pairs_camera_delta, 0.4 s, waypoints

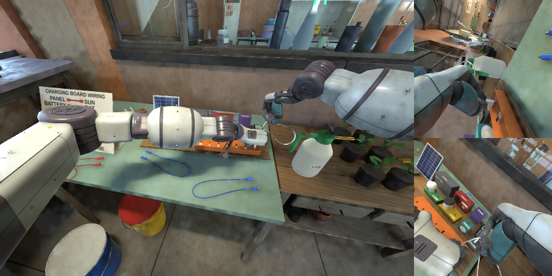R 272 -75 667, 1 75 66, -17 -65 74, 0, tips 24 48 134, 28 64 136, 9 56 80. L 235 19 725, 31 15 94, -95 3 31, 0, tips 20 -49 153, 24 -69 156, 9 -56 79. Base. Camera 573, 0 -75 -66

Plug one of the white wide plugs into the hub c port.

R: position x=+0 y=+0 z=+0 grip=+1 thumb thumb_x=+1 thumb_y=+5 thumb_z=-2 index index_x=+1 index_y=-5 index_z=-3 middle middle_x=+0 middle_y=-1 middle_z=+1 | L: position x=+0 y=+1 z=+2 rotation rx=+0.0 ry=-0.1 rz=+0.1 grip=+13 thumb thumb_x=+1 thumb_y=+14 thumb_z=+1 index index_x=-1 index_y=-13 index_z=+0 middle middle_x=+0 middle_y=+1 middle_z=+13 | base forward=+0 left=+0 turn_left=+0.0
